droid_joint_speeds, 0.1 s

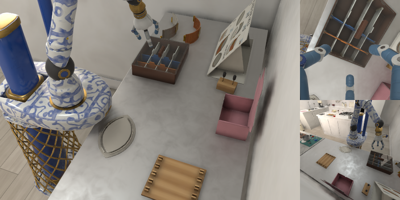R joints -50 12 13 114 -5 37 65, 282 407 216, 15 27 -95, 99 -1 15, 80, tips 0 -49 147, 41 24 147, -41 24 146. Torso joints 587. Base. Camera 730 -776 1064, -25 66 -71, 94 35 -1

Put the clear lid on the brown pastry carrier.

[0.01, -0.04, 0.00, 0.04, 0.02, 0.00, -0.02, 0.43, 0.000, 0.000, 0.000, 0.000, 0.000, 0.000, 0.000, 0.000, 0.000, 0.000, 0.000, 0.000, 0.00]
